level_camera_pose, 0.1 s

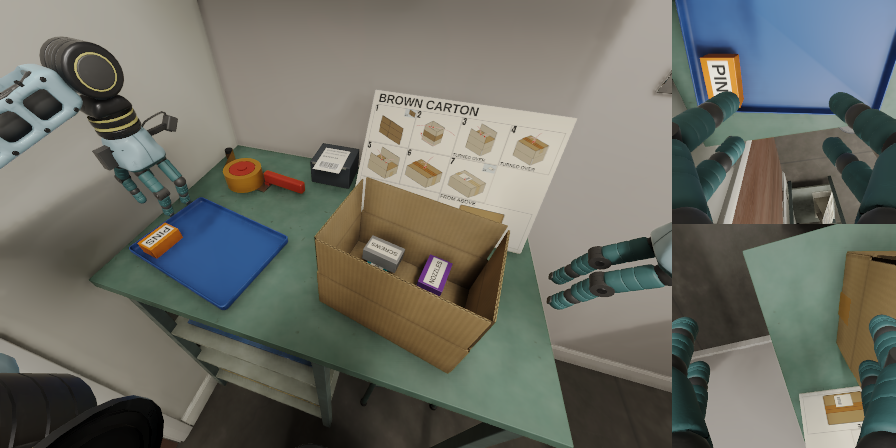R 312 273 133, 0 100 0, -85 0 52, 112, tips 18 -66 131, 19 66 131, -19 66 131, -19 -66 131. L -329 337 400, 2 100 0, 88 -2 -47, 60, tips 19 38 131, 19 -38 131, -19 -38 131, -19 38 131. Base. Head 18 46. Camera 512, 0 72 70, 100 0 0
R578568283500600500415500552112t500500500i500500500m500500500r500500500 L418584350502600500588498453060t500500500i500500500m500500500r500500500 B500500500 E500500

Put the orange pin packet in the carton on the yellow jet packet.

L400593356500600500589500454060m500500499r500501500
